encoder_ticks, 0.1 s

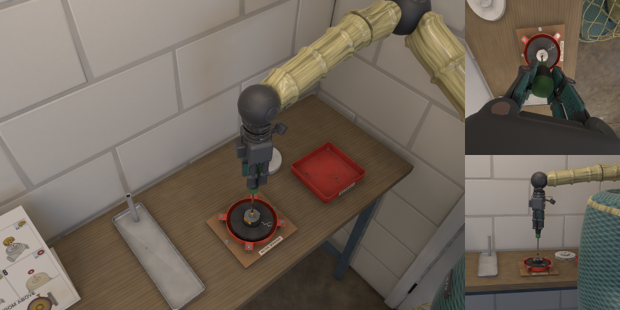R joints 116 38 74 109 110 83 -154, 677 -82 250, -1 1 -100, -66 75 1, 27. Torso joints 699. Base. Camera 463 503 1042, 28 -59 -76, -91 -42 0
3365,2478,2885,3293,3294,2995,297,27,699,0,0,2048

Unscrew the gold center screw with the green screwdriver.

3362,2477,2886,3293,3290,2999,260,17,698,0,0,2048
